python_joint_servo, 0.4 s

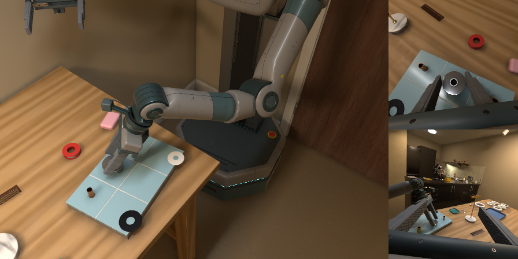R joints 121 8 138 124 -70 -115 11, 593 -327 1121, 74 67 -7, 67 -74 3, 128. L joints 49 1 -35 76 -142 85 -14, 756 -61 868, 31 -42 -85, -80 -59 0, 58. Torso joints 714. Camera 1127 426 1669, -56 -32 -76, -50 87 0
right.servo_j([2.119, 0.146, 2.402, 2.159, -1.220, -2.004, 0.199])
right.gripper.move(0.128)
left.servo_j([0.862, 0.025, -0.619, 1.328, -2.474, 1.480, -0.244])
left.gripper.move(0.058)
torso.move(0.714)

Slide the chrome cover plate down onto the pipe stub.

left.servo_j([0.842, 0.028, -0.630, 1.305, -2.479, 1.440, -0.259])
left.gripper.move(0.049)
